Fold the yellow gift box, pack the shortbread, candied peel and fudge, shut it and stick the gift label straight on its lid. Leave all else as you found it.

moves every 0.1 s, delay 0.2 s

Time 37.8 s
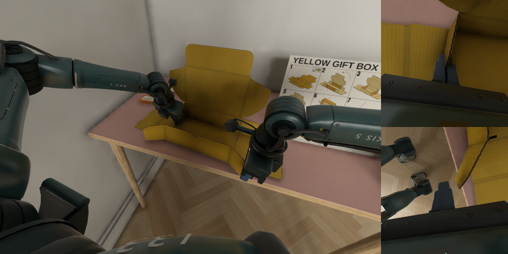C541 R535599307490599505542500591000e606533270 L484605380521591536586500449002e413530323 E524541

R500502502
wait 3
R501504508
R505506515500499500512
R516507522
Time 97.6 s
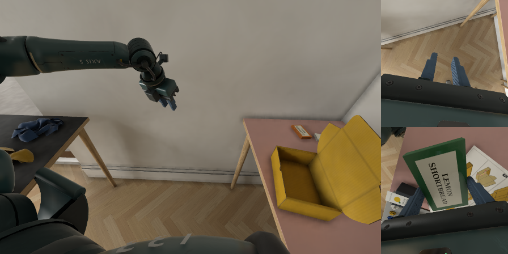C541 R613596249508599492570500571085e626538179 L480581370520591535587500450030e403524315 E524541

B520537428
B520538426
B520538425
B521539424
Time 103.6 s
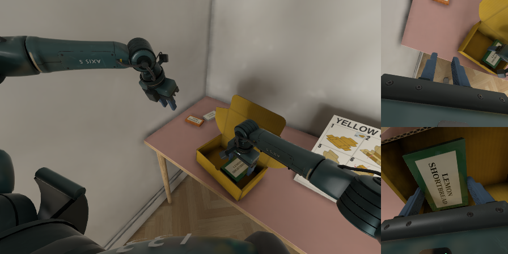C541 R548643347509599508436500577085e579572279 L480581370520591535587500450030e403524315 E524541

R500516500
hold
R500502499500500500510
R500502499499500499508
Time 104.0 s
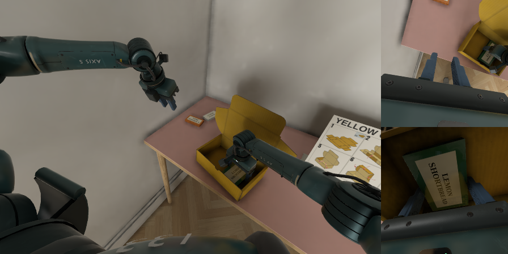C541 R548653347509599508436500577085e575576278 L480581370521591535587500450030e403524315 E524541

hold
hold
R501492501
R500479501
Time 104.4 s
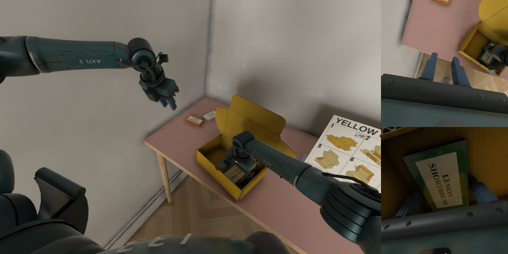C541 R548654347509599507436500577093e574576278 L480581370521591535587500450030e403524315 E524541

R500467501
R500461500
R500458500e515486499
R499456500500500501500
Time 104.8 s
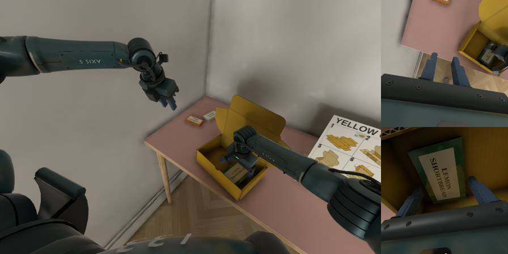C541 R548646347509599507436501577093e578573279 L480581370521591535587500450030e403524315 E524541

R500465500
R500483500
R500497500
hold
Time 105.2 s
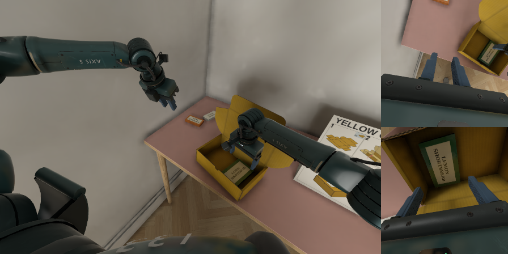C541 R549629347509599508436500576093e583567279 L480581370521591535587500450030e403524315 E524541

hold
R503493481 L488502501499507503506
R506485461 L475504503497514506511
R508481451 L468505503496517507500
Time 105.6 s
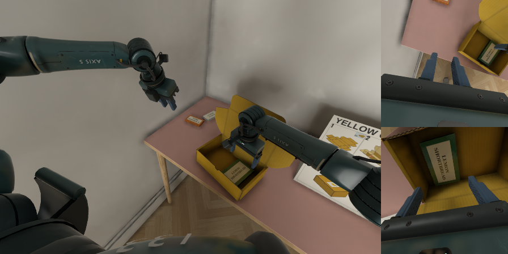C541 R549628347509599507436500577093e583566279 L480581370521591535587500450030e403524315 E524541

R508481451 L469505502496517507507
R508482452 L468506503496517507500
R508482451500501500500 L468505504497517507506
R508481451 L468505503497517508500
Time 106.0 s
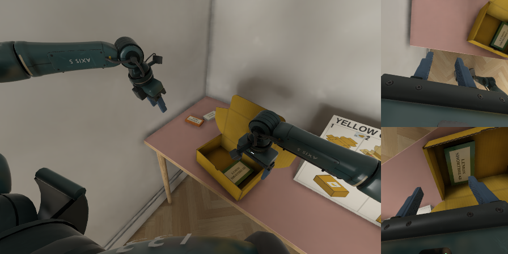C541 R552621330509599508435500576093e599566271 L468583371519595526573504432047e398527311 E524541

R507482454 L469505503496516508506
R505488471 L469505504496516508500
R502496489 L468505504497517507505e496500496
L467505504497517507500
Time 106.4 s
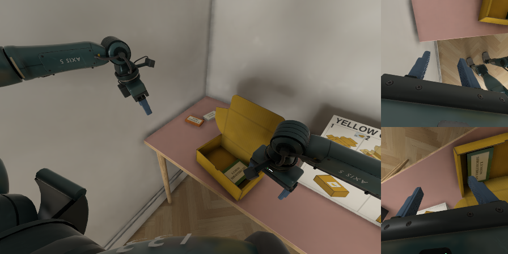C541 R556613310509599509436499577093e611564260 L455585372514598517554507416059e395529309 E524541

L470504503497516507500
L481503502498510505500
L494501501499504502500
L500500500
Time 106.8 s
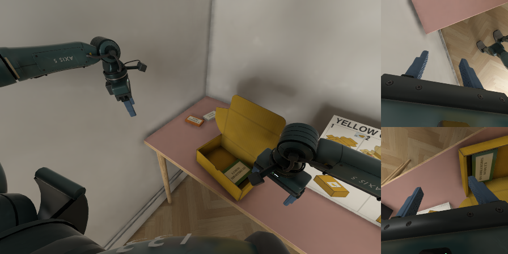C541 R556612307509599508436500577093e613564259 L441587373507599510531507405064e393530307 E524541

hold
L500500500 B500500499
B505500492
B513501478
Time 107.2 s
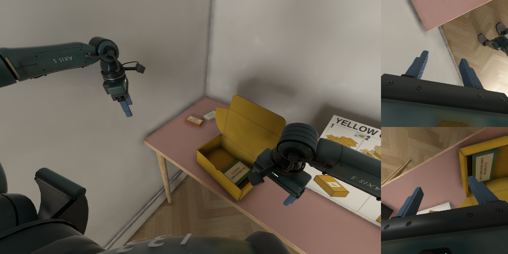C541 R556612307509599508436500577093e612564259 L440587373506599508528506404064e393530307 E524541

B523502461
B531503447
B537503437
B541502430
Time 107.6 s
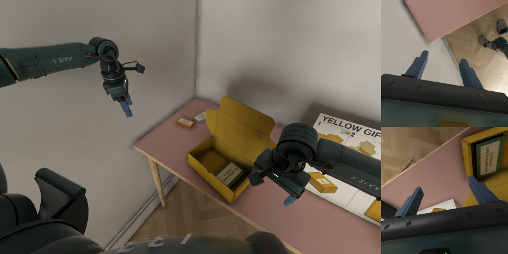C541 R556612307510599508436500577093e612564260 L440587373506599509528507404064e391530304 E524541

B542502428
B541502429
B538503435
B532502444
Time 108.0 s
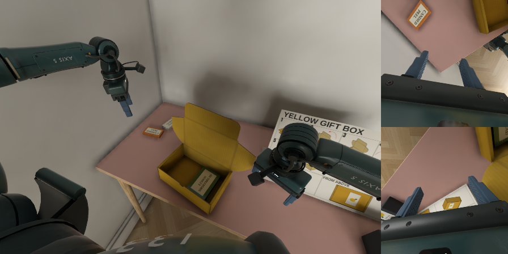C541 R556612307509599508436500577093e611564260 L440587373506599508528506404064e390530302 E524541

B525502457
B515501472
B506501488
hold
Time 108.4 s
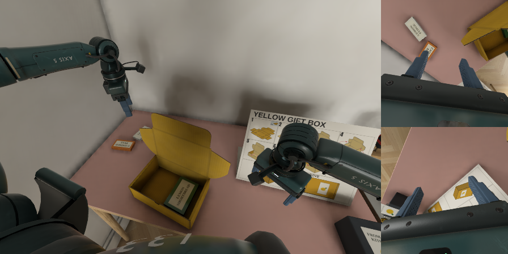C541 R556612307509599508436500577093e612564259 L440587373506600508528506404064e392530305 E524541

hold
hold
hold
hold
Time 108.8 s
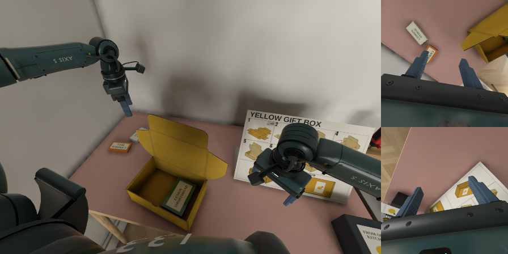C541 R556612307509599508436500577093e613564259 L440587373506599509528507404064e394530308 E524541

hold
L488517504499504502503
L477534507498508503507
L470543509498510504500
L470541509498510504503
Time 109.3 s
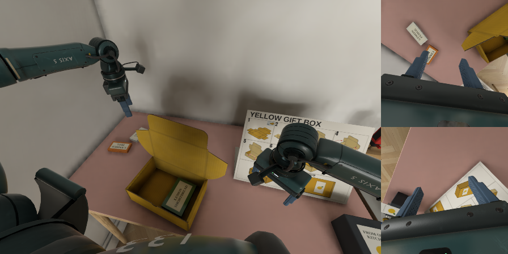C541 R556612307509599508436500577093e612564259 L438589374505600508526507404064e393531308 E524541

L471540508498510505500
L472540509498510505503
L471541509499510504500
L471541509499510504504
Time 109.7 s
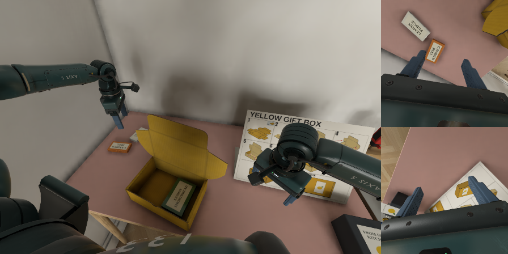C541 R556612307509599508436500577093e612564259 L426607377500600504511504401074e394535309 E524541

L470541509498510504500
L473540509498509504500
L480543506499506503500
L488542503500504502500
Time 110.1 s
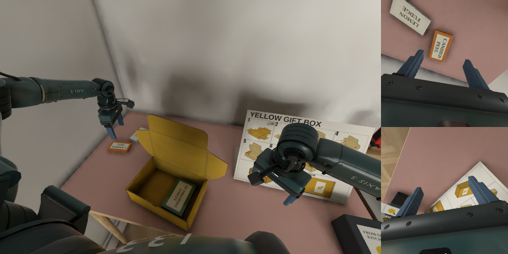C541 R556612307509599508436500577093e613564259 L414624381495600501496501400081e399541314 E524541

L494528501
L499510501
hold
hold
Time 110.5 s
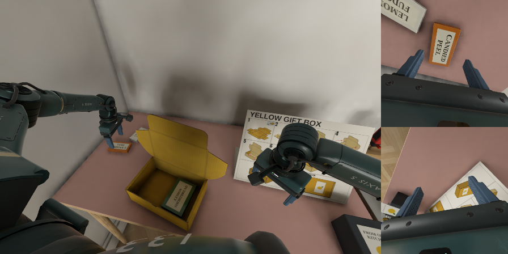C541 R556612307509599508436500577093e613564259 L407640383491600500490500401081e404548318 E524541

L500513502
L500526504
L500530503
L500524501
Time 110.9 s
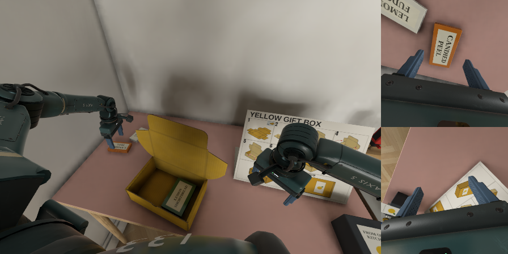C541 R556612307509599508436500577093e612564259 L407642383491600501490500401081e405550319 E524541

L500514500
hold
hold
L500499500500500500469
